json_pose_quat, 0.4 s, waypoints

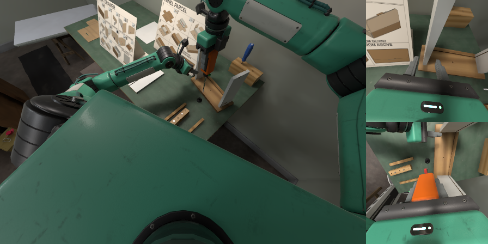R 527 143 274, -1 -1 -100, 93 -38 0, 42. L 644 251 109, 65 -40 -64, -52 -85 0, 45. Base. Head 28 65. Camera 109 33 618, 37 20 -91, 48 -88 0
{"right": {"position": [0.527, 0.143, 0.274], "rotation": [0.004, 0.829, 0.559, -0.007], "gripper": 0.042}, "left": {"position": [0.644, 0.251, 0.109], "rotation": [0.113, 0.873, -0.245, 0.407], "gripper": 0.045}, "base": [0.000, 0.000, 0.000], "head": [0.495, 1.130]}

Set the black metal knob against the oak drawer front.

{"right": {"position": [0.540, 0.153, 0.263], "rotation": [0.005, 0.829, 0.559, -0.001], "gripper": 0.032}, "left": {"position": [0.646, 0.250, 0.108], "rotation": [0.114, 0.873, -0.242, 0.408]}, "head": [0.498, 1.128]}
